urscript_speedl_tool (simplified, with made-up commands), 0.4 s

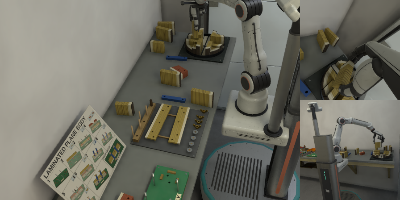R 187 1088 1874, -1 100 -1, -5 1 100, 92, tips 22 10 177, 34 124 178, 8 122 178, -15 61 79, -31 59 72. Base. Camera 2164, -6 68 73, 100 9 0

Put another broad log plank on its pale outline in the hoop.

speedl(in_tool([-0.175, 0.151, 0.025, 0.00, 0.00, 0.63]), a=5)
rq_move(110)
set_thumb([0.000, 0.000, 0.000])
set_index([0.000, 0.000, 0.000])
set_middle([0.000, 0.000, 0.000])
set_ring([0.000, 0.000, 0.000])
set_little([0.000, 0.000, 0.000])
set_base([0.000, 0.000, 0.000])
